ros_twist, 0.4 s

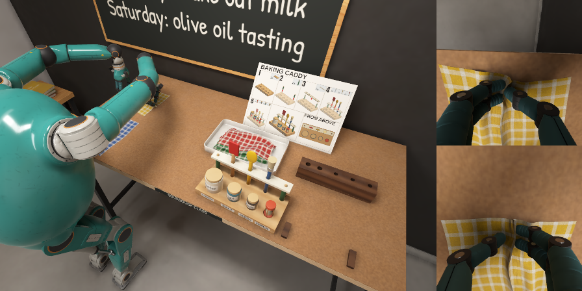R 609 31 19, 0 0 -100, -100 -4 0, 12, tips 0 -14 144, 12 17 146, -12 15 146. L 610 227 16, 1 0 -100, 100 3 1, 0, tips 0 1 144, 12 -13 145, -12 -15 146. Base. Camera -196 -829 828, 61 35 -71, 50 -87 0

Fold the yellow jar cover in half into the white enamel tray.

right_twist: {linear: {x: -0.001, y: -0.001, z: -0.003}, angular: {x: 0.00, y: 0.00, z: 0.00}}
right_gripper: {position: 0.030}
right_thumb: {thumb_x: 0.000, thumb_y: 0.001, thumb_z: 0.000}
right_index: {index_x: 0.000, index_y: 0.000, index_z: 0.000}
right_middle: {middle_x: 0.000, middle_y: 0.000, middle_z: 0.000}
left_twist: {linear: {x: 0.000, y: 0.000, z: 0.000}, angular: {x: 0.00, y: 0.00, z: 0.00}}
left_gripper: {position: 0.000}
left_thumb: {thumb_x: 0.000, thumb_y: 0.000, thumb_z: 0.000}
left_index: {index_x: 0.000, index_y: 0.000, index_z: 0.000}
left_middle: {middle_x: 0.000, middle_y: 0.000, middle_z: 0.000}
cmd_vel: {linear: {x: 0.000, y: 0.000}, angular: {z: 0.000}}
